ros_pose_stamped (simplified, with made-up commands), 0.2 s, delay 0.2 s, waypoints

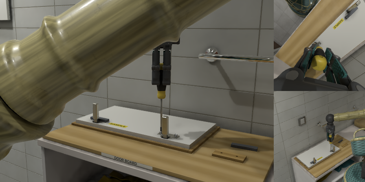R 635 -304 206, 1 0 -100, 92 40 1, 31. Camera -139 -635 344, 87 46 -21, 47 -88 0
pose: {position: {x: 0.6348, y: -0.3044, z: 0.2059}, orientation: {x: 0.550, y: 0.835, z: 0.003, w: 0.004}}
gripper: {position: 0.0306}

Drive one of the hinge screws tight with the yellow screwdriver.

pose: {position: {x: 0.6364, y: -0.3038, z: 0.2036}, orientation: {x: 0.707, y: 0.708, z: 0.004, w: 0.001}}
gripper: {position: 0.0214}
